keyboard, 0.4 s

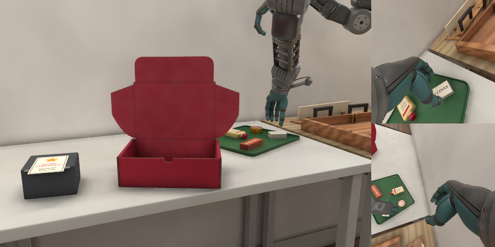R 344 -66 1405, 24 97 -9, -90 26 34, 40, tips 15 19 124, 21 74 125, 4 75 125, -12 75 122. L 351 275 1243, -1 100 0, 2 0 -100, 64, tips 15 -7 124, 21 -86 125, 3 -87 126, -12 -87 122. Base. Camera 1145, 0 22 97, 100 1 0

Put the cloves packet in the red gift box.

L> f12
